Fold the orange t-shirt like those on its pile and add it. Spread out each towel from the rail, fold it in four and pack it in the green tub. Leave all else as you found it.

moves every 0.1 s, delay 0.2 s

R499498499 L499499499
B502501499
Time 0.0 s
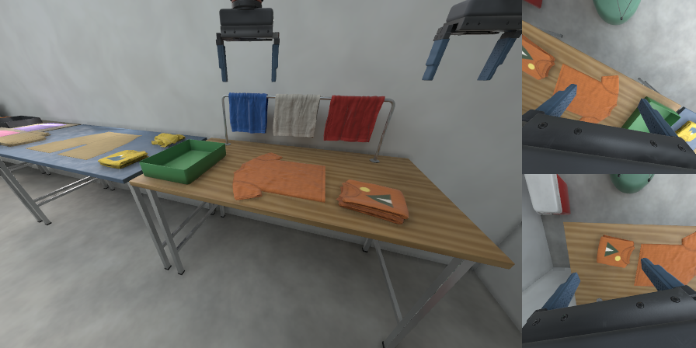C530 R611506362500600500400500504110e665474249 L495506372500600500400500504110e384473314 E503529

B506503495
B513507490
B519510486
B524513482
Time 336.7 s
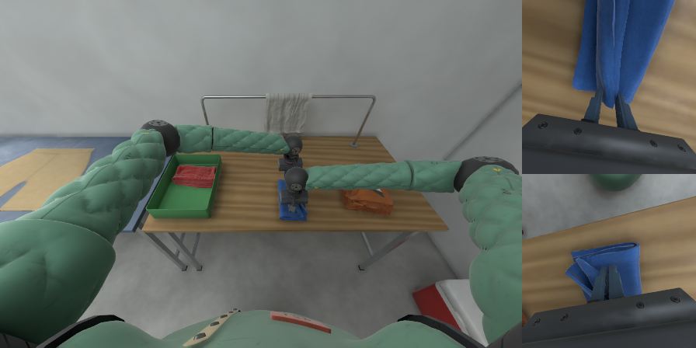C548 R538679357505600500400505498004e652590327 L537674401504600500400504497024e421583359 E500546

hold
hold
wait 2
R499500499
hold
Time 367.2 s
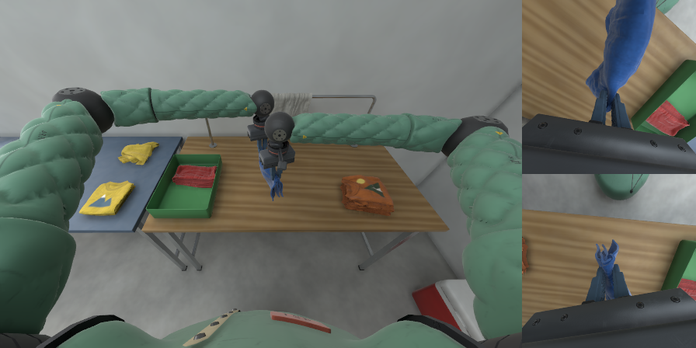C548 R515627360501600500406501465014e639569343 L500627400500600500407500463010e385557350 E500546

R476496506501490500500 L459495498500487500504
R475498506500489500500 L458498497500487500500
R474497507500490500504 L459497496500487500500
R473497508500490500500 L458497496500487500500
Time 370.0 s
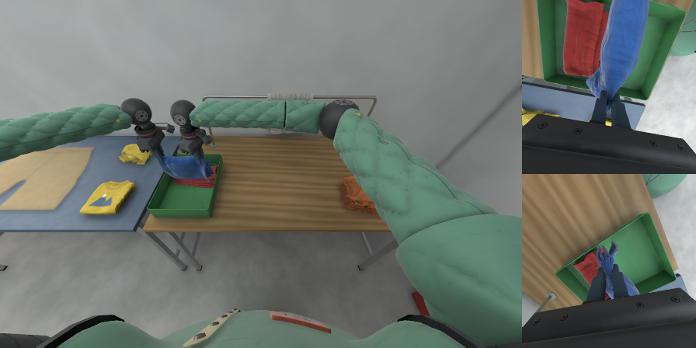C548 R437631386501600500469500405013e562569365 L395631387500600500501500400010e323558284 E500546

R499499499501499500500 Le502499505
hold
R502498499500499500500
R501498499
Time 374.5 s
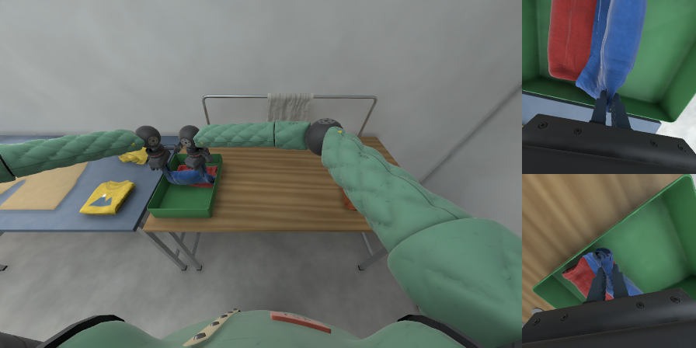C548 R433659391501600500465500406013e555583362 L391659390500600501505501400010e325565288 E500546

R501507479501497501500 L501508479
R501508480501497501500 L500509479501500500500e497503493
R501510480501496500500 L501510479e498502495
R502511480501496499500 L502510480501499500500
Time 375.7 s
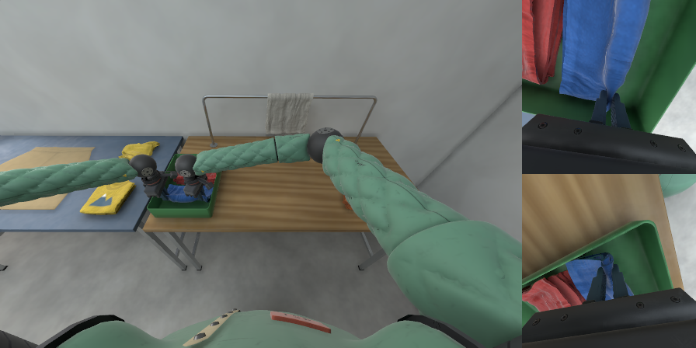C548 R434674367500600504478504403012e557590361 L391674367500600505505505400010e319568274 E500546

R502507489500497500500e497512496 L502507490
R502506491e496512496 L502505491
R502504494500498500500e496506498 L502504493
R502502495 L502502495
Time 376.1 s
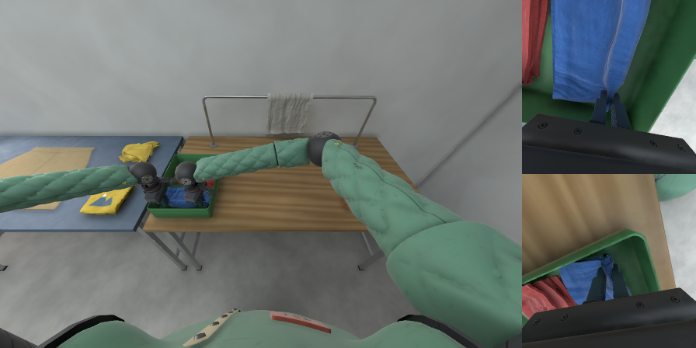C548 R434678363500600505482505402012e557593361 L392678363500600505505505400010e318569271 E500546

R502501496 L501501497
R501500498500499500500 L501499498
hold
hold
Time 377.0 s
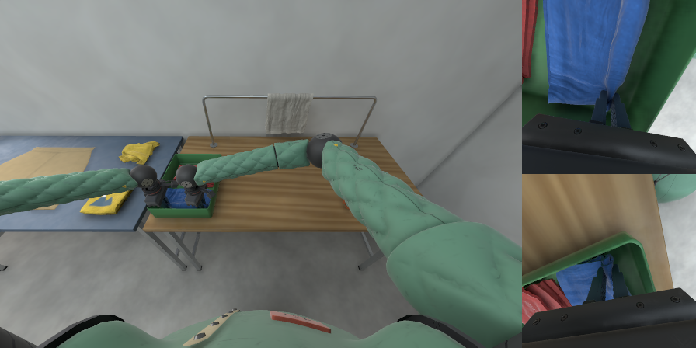C548 R434680362500600505483505401024e557594360 L392680361500600505505505400012e318570271 E500546

R501494499 L501494500
R501489499 L501488500
R501485500 L501484500
R501481500 L501482500
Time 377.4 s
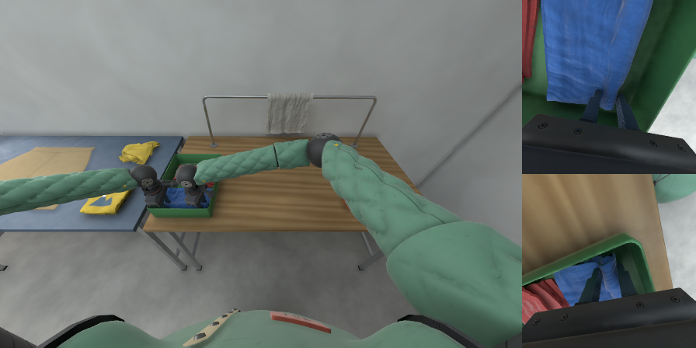C548 R434679361500600505484505401028e557594360 L392679361500600505505505400028e318570271 E500546

R501477500 L501478500
R501472501 L501472500e499493499
R501465501 L501465500e498488498
R501465500 L501465500
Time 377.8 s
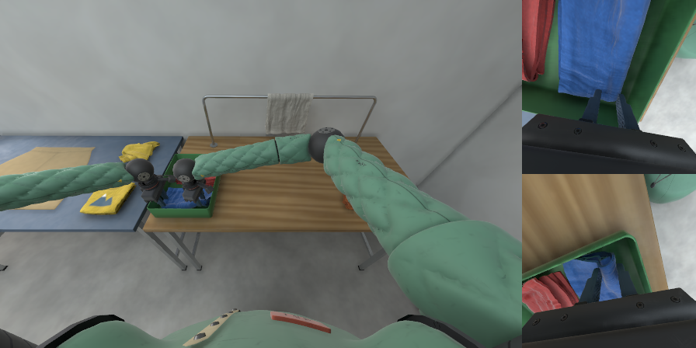C548 R434671362500600505484505401028e558590361 L392671361500600505505505400028e317568269 E500546

R501478499 L501477499
R501491499 L501491499
hold
hold
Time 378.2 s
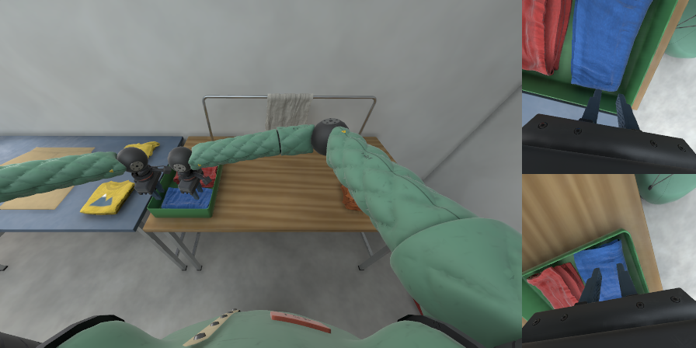C548 R434659363500600505484505401028e559583363 L392659362500600505505505400028e316564266 E500546

hold
hold
R510491501500504500512 L505491501500499500512
R520483505500509501500 L510483504
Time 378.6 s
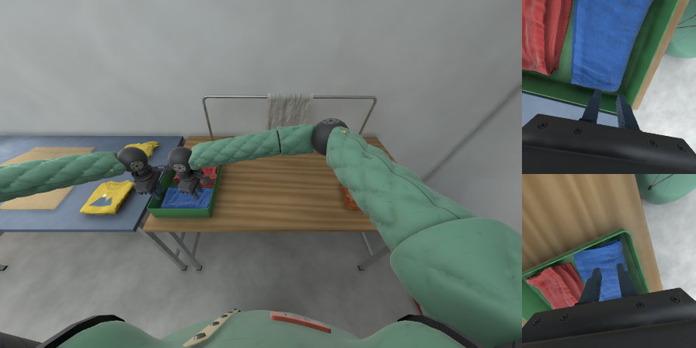C548 R434660362500600505484505401028e559583363 L392660362500600505505505400028e316564266 E500546

R530476508499513501500 L516476507499498500500
R536473510498516500500 L519473509498498500500
R538472511498518500500e533496499 L521472511498498500500
R537475511498518501500e532497498 L520475510498497500500
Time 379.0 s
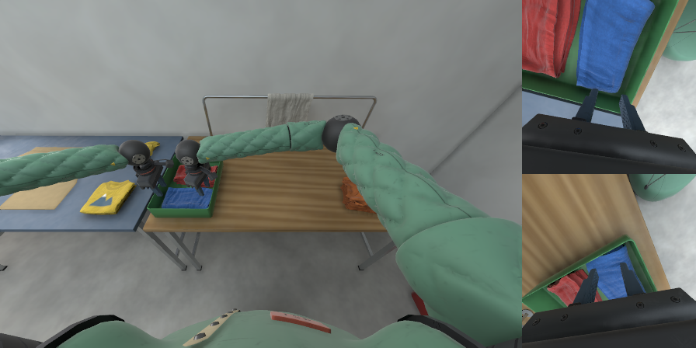C548 R444652365500600504469504405040e567580364 L397652364500600504507504400040e317563269 E500546

R535480510498518501500e531498497 L520479511498497500500
R533484510498518500500 L520484511498498500500
R532489509499518500500 L521489511500498499500
R531492510500518500500 L521492511502497497500
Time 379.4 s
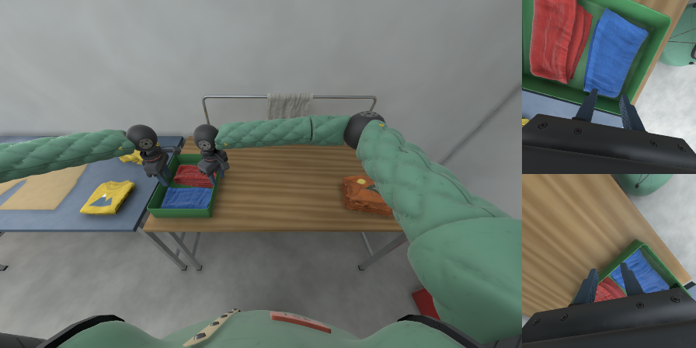C548 R459643371500600501444501417040e583577363 L404643370500600501511501401040e319561277 E500546

R530493510500518500500 L522492512503497497500
R530493509500518500500 L523492513503497497500
R530494509500518500500 L523493513503498497500e511501521
R528494509500518500500 L522494513503498497500e511499521
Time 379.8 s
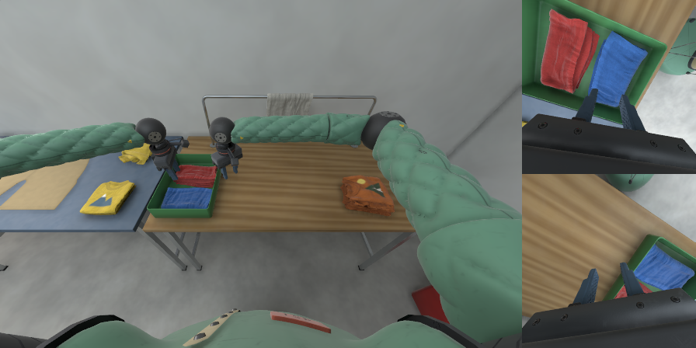C548 R472640376500600500424500435040e596576361 L414640375504600504515503401040e322561285 E500546

R527494509500518500500 L523495514503497497500
R527495509500517500500 L522495514503497497500
R526493510500517500500 L523493514503498497500
R527496509500518500500 L523495513503497497500
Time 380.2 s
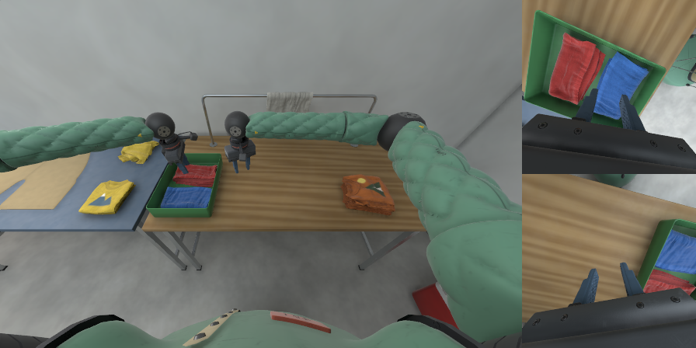C548 R483636380500600500409500459040e607575358 L423637382508599508519506402040e326560292 E500546

R527496509500518500500 L523496514503497497500
R526497509500518500500 L522496514503498497500
R526497510500518500500 L523496514503498497500
R526497510500518500500 L522497515503497497500
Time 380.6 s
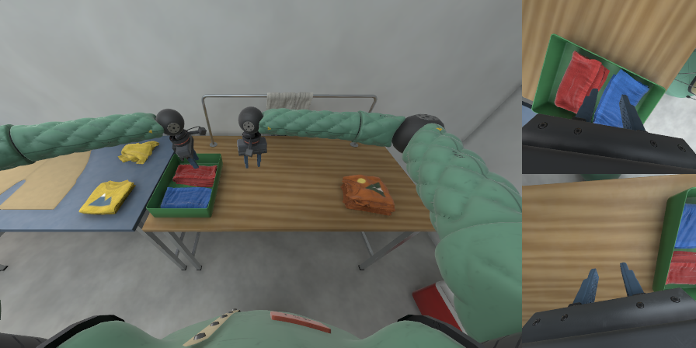C548 R495635385500600500401500485040e616574355 L432635389512598512524509403040e330561299 E500546

R525497510500517500500 L521497515503497496500
R525498511500517500500 L520497514503497496500
R525498512500518502500 L520498514503497496500
R525498512501517504500 L520498514503497496500e513505516
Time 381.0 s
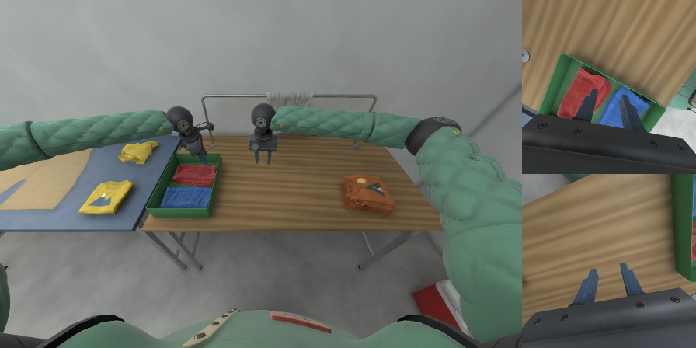C548 R505635390500600500401500512040e625574351 L441635396517597517528512405040e334563306 E500546

R526498513501517505500 L520499515504497495500e514506516
R526499513501516506500 L519499515504497494500e512508513
R525501513502516507500 L518500515504497494500e512509513
R525499515502517507500 L519499516504496493500
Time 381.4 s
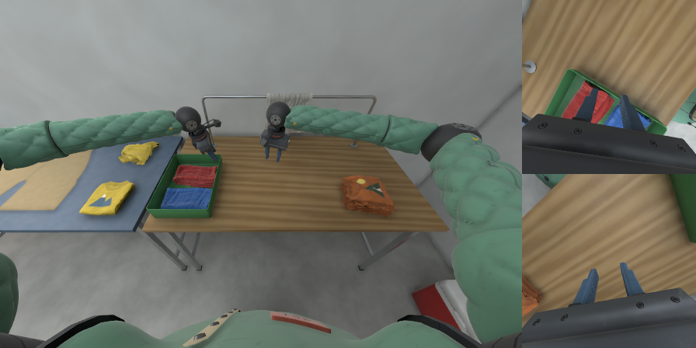C548 R516636396494600501407494537040e634576345 L449636403522595523533514407040e338565311 E500546

R525499515502517507500 L519500516504496493500
R523499514501515506500 L517499514504497494500
R515500508501510504500 L511499509
hold
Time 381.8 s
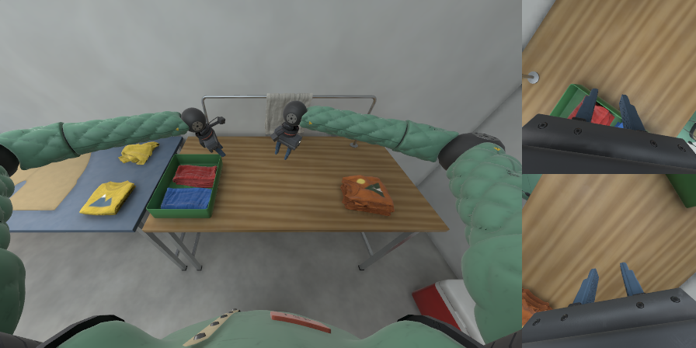C548 R526636403485599506421484559040e644579338 L456636410530591529540516410040e341568315 E500546

R500498499
hold
hold
hold
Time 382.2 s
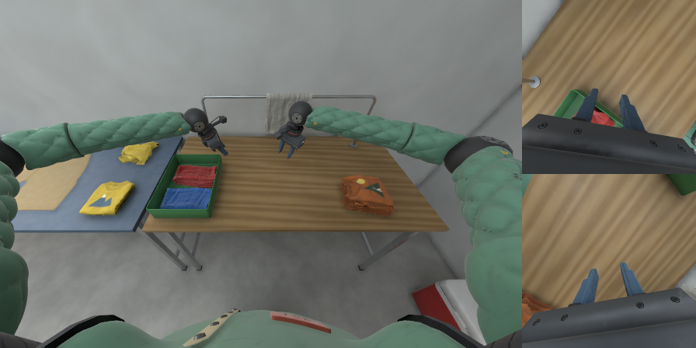C548 R529636405483598508425482564040e647580336 L458636412531590531541517410040e342570316 E500546

R500499499
L500499499
R500499499
R500499499 L500499498
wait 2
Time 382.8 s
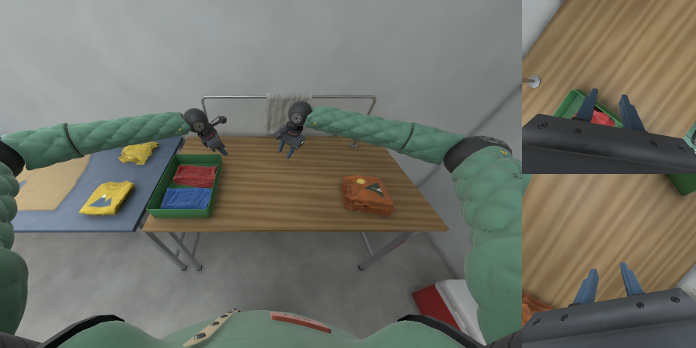C548 R528636405483598508425482563040e647580336 L458637412531590531541517410040e342570316 E500546

R511499506501507503500 L508499506502498497500
R521500514501514506500 L516500514503497495500
R526501517501517507500 L519501517504497494500
R524500517502516507500 L518500517504496494500
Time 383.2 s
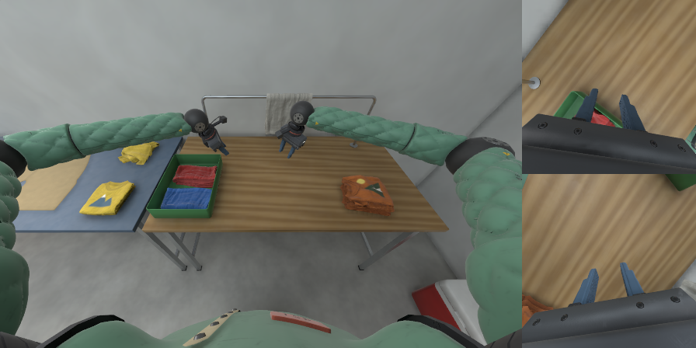C548 R531636407481598510430479569040e648580335 L460637414533588533543517411040e343570317 E500546

R524500517502517507500 L517501516504496493500
R522500516502516507500 L516500515504497494500e514510512
R522500517502517507500 L515501516504497494500e514509512
R522500518501517507500 L515501516504496493500
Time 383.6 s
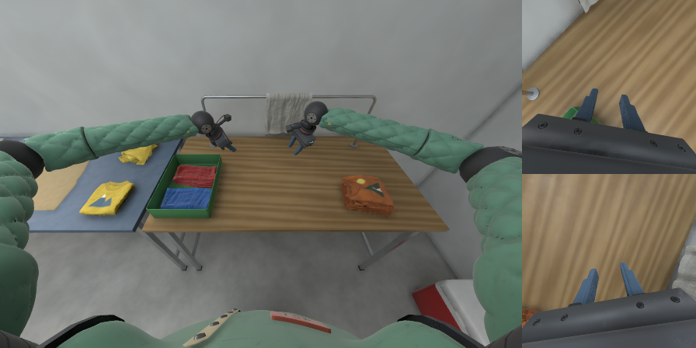C548 R541637415474595517452472583040e655582328 L467638422539583539549517415040e347575320 E500546

R522501518501517506500 L515502516504496493500
R520501518502516507500e503503496 L515501516504497494500
R520501518502514509500e505506493 L514501516504497493500
R521500517501513512500 L512501515504497493500
